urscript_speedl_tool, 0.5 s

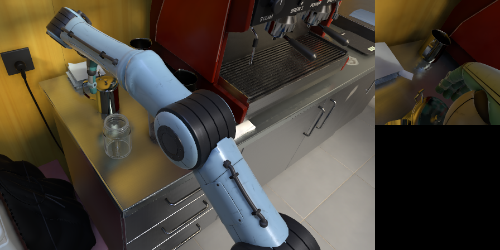R -198 578 767, 0 100 0, 52 0 86, 96, tips 18 -1 148, 25 112 149, 4 112 149, -15 113 145, -33 114 127. Camera 688, 8 70 71, 99 -12 0

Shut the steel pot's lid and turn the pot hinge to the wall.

speedl(in_tool([-0.076, -0.032, -0.152, 0.00, 0.00, 0.00]), a=5)
rq_move(41)
set_thumb([0.000, 0.000, 0.000])
set_index([0.000, 0.000, 0.000])
set_middle([0.000, 0.000, 0.000])
set_ring([0.000, 0.000, 0.000])
set_little([0.000, 0.000, 0.000])
